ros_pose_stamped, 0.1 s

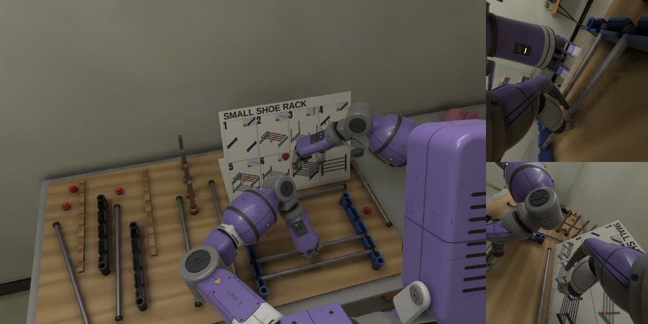R 583 -16 172, -1 0 -100, 34 94 -1, 16, tips 15 25 124, 15 68 126, 6 43 74, -10 41 66. L 397 18 44, 0 -49 -87, 100 -1 0, 13, tips 15 -28 124, 15 -66 126, 7 -44 70, -10 -39 65. Base. Camera 18 352 982, 60 -19 -77, -26 -96 3
right_pose: {position: {x: 0.5831, y: -0.0158, z: 0.1722}, orientation: {x: -0.174, y: -0.985, z: 0.003, w: 0.002}}
right_gripper: {position: 0.0156}
right_thumb: {thumb_x: 0.0153, thumb_y: 0.0252, thumb_z: 0.1242}
right_index: {index_x: 0.0152, index_y: 0.0681, index_z: 0.1257}
right_middle: {middle_x: 0.0063, middle_y: 0.0434, middle_z: 0.0743}
right_ring: {ring_x: -0.0100, ring_y: 0.0406, ring_z: 0.0660}
left_pose: {position: {x: 0.3972, y: 0.0179, z: 0.0444}, orientation: {x: 0.686, y: 0.682, z: -0.179, w: 0.179}}
left_gripper: {position: 0.0126}
left_thumb: {thumb_x: 0.0153, thumb_y: -0.0277, thumb_z: 0.1242}
left_index: {index_x: 0.0150, index_y: -0.0664, index_z: 0.1256}
left_middle: {middle_x: 0.0067, middle_y: -0.0442, middle_z: 0.0699}
left_ring: {ring_x: -0.0100, ring_y: -0.0394, ring_z: 0.0646}
base: {forward: 0.0000, left: 0.0000, turn_left: 0.000}

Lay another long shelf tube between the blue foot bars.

right_gripper: {position: 0.0153}
right_thumb: {thumb_x: 0.0156, thumb_y: 0.0255, thumb_z: 0.1243}
right_index: {index_x: 0.0155, index_y: 0.0675, index_z: 0.1256}
right_middle: {middle_x: 0.0061, middle_y: 0.0440, middle_z: 0.0745}
right_ring: {ring_x: -0.0100, ring_y: 0.0406, ring_z: 0.0661}
left_pose: {position: {x: 0.3979, y: 0.0187, z: 0.0523}, orientation: {x: 0.683, y: 0.686, z: -0.178, w: 0.176}}
left_gripper: {position: 0.0125}
left_thumb: {thumb_x: 0.0155, thumb_y: -0.0281, thumb_z: 0.1243}
left_index: {index_x: 0.0148, index_y: -0.0662, index_z: 0.1256}
left_middle: {middle_x: 0.0057, middle_y: -0.0432, middle_z: 0.0739}
left_ring: {ring_x: -0.0100, ring_y: -0.0400, ring_z: 0.0659}
